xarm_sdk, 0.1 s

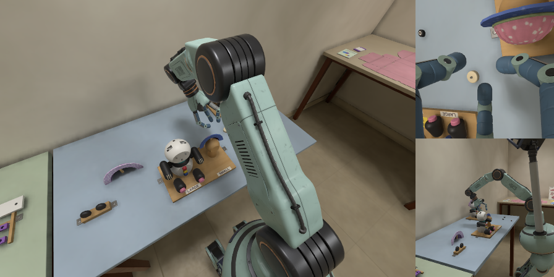R 460 -103 150, -47 -31 -83, 58 60 -55, 35, tips 0 -31 145, 20 11 144, -19 11 144. Base. Head -31 52. Camera 37 171 675, 53 -32 -79, -51 -86 0
arm.set_servo_cartesian([460.0, -103.3, 150.4, -146.2, -5.5, 132.2])
arm.set_gripper_position(208)
arm.move_thumb(0.0, -31.0, 145.1)
arm.move_index(19.5, 11.4, 143.9)
arm.move_middle(-19.5, 11.4, 143.9)
base.move(0.0, 0.0, 0.0)
head.move(-31.0, 52.0)

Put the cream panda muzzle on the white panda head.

arm.set_servo_cartesian([471.7, -135.4, 111.0, -138.1, -3.5, 129.1])
arm.set_gripper_position(158)
arm.move_thumb(0.0, -26.6, 144.8)
arm.move_index(20.2, 11.5, 143.8)
arm.move_middle(-20.1, 11.6, 143.8)
base.move(0.1, 0.0, 0.0)
head.move(-30.9, 52.0)
